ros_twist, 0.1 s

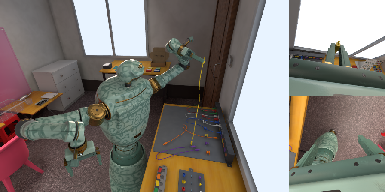R 298 -427 259, 0 1 -100, -36 -93 -1, 110. L 422 322 577, 94 9 -33, 22 -89 39, 12. Base. Camera 825 -556 860, -63 61 -48, 71 70 -5

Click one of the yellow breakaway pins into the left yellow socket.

right_twist: {linear: {x: 0.000, y: 0.000, z: 0.000}, angular: {x: 0.00, y: 0.00, z: 0.00}}
right_gripper: {position: 0.110}
left_twist: {linear: {x: -0.015, y: 0.015, z: -0.047}, angular: {x: 0.01, y: 0.13, z: 0.08}}
left_gripper: {position: 0.000}
cmd_vel: {linear: {x: 0.000, y: 0.000}, angular: {z: 0.00}}
